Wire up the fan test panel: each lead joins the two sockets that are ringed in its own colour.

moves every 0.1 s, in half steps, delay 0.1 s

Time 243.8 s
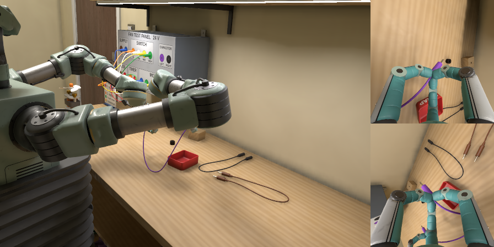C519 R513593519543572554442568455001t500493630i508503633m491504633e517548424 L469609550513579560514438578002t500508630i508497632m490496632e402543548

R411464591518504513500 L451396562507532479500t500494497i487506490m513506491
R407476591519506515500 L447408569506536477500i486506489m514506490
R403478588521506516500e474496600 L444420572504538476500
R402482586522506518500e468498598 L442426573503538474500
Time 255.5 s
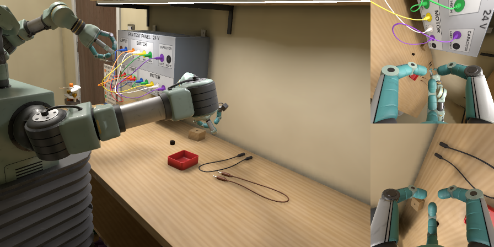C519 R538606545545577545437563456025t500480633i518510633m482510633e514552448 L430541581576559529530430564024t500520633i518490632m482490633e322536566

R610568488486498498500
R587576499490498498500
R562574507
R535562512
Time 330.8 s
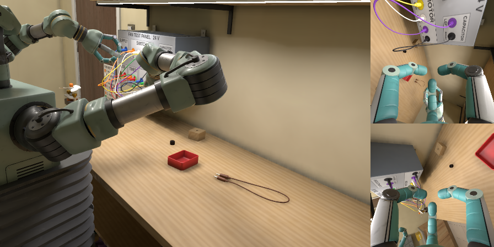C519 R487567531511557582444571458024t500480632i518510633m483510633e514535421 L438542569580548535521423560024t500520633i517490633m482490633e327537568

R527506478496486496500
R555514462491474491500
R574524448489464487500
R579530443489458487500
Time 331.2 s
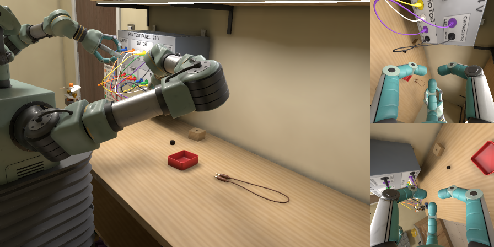C519 R492569527506559580450572451024t500480632i518510633m483510633e515538417 L438542569580548535521423560024t500520633i517490633m482490633e327537568

R577536444490458485500
R574540448490456485500e506544450
R572544451491456482500
R570546452492456484500
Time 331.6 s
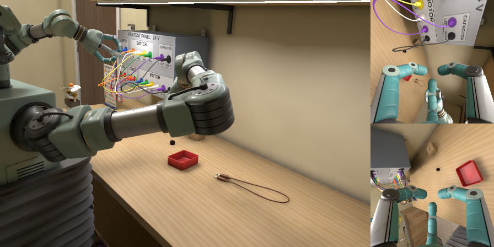C519 R505575518492564576470571437024t500480632i518510633m483510633e517547405 L438542569580549535521423560024t500520633i517490633m482490633e327537568

R569546450492456484500
R569546450494456483500
R571546449494456483500
R571548449494456483500
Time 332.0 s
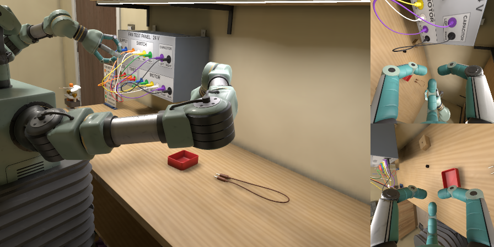C519 R517584510479569569494570429024t500480632i518510633m483510633e517553400 L438542569580549535521423560024t500520633i517490633m482490633e327537568

R573550448494458483500
R574550448496458482500
R576552447496458482500
R578556446496458484500
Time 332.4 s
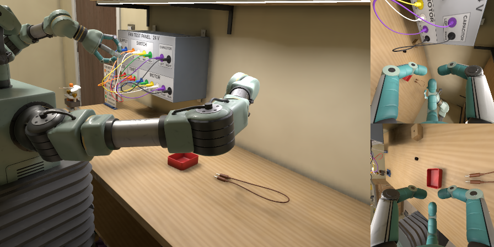C519 R530593501470573561518567428024t500480632i518510633m483510633e518557400 L438542569580549535521423560024t500520633i517490633m482490633e327537568

R578564446496458484500
R578570446499460485500e511512548
R572582451499464485500e511516555
R563594460500468487500
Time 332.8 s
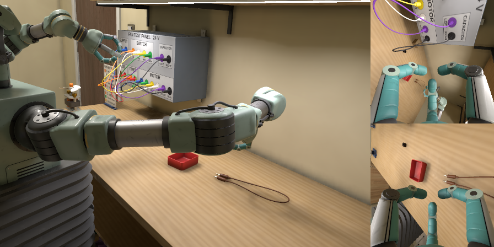C519 R543604491462577551540564434024t500480632i518510633m483510633e519560406 L438542569580549535521423560024t500520633i517490633m482490633e327537568

R537598480499476489500
R514590497498482492500
R494570510
R487548511
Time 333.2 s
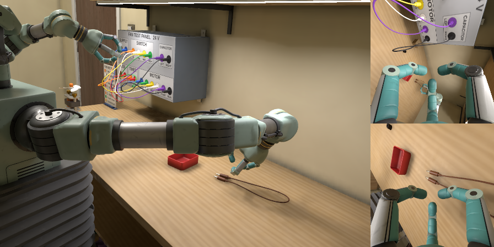C519 R550621488460579546552561440024t500480632i518510633m483510633e521564413 L439542569580549535521423560024t500520633i517490633m482490633e327537568

R488526508
hold
hold
hold
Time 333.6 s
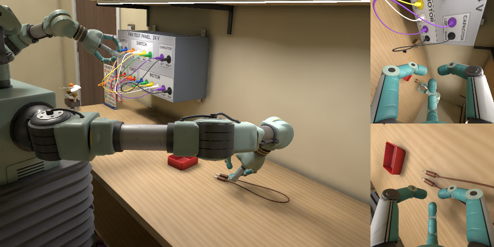C519 R548626489460580545553560440024t500480632i518510633m483510633e521567415 L438542569580548535521423560024t500520633i517490633m482490633e327537568

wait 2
R496496500 L496498500
R494494501 L495498503
hold
R495494503
L496496500
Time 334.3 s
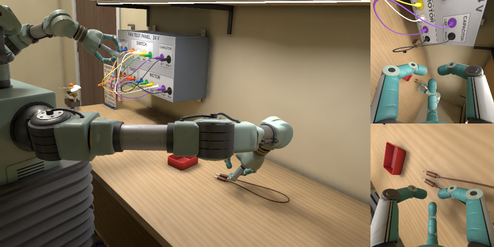C519 R548626489460580545553560440024t500480632i518510633m483510633e521567414 L438542570580549535521423560024t500520633i517490633m482490633e327537568

hold
hold
R489510505500496500500
R482522513500490500500
R478534522500484500500
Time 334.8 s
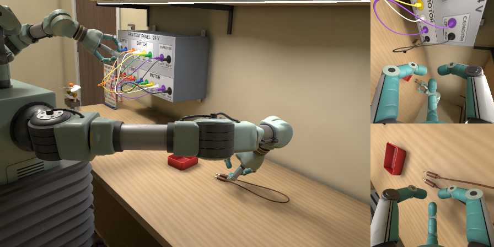C519 R548626490460580545553560440024t500480632i518510633m483510633e521567415 L438542570580549535521423560024t500520633i517490633m482490633e327537568

R475538526500480500500
R476534523502484499500
R479528517502490499500
R485520510
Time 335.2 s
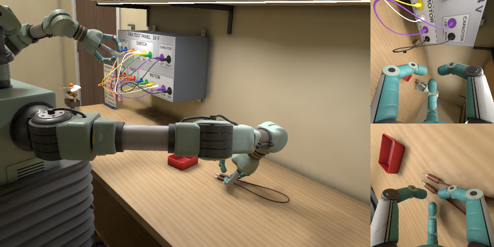C519 R544633494455580541559561446024t500480632i518510633m483510633e521570421 L438542570580549535521423560024t500520633i517490633m482490633e327537568

R487514506500498500500t500504500i496498500m503498500
Rt500505500i496497500m504497500
R492504502i496498500m504497500
Rt500504500i495498500m504497500
